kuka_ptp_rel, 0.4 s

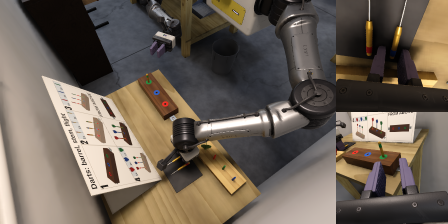R joints 41 42 -81 135 -39 -57 -98, 426 -48 89, 86 51 0, 51 -86 0, 26. L joints 85 57 -101 86 88 -75 32, 558 401 16, 0 0 -100, 3 -100 0, 24. Torso joints 399. Camera 687 592 702, -21 -47 -86, -86 50 -6

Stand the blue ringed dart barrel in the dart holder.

R: PTP_REL {A1 -0.01, A2 -0.05, A3 -0.01, A4 0.01, A5 -0.01, A6 -0.04, A7 -0.02}
L: PTP_REL {A1 0.06, A2 -0.01, A3 -0.06, A4 0.15, A5 -0.25, A6 -0.10, A7 0.20}
L: GRIP(0.0)
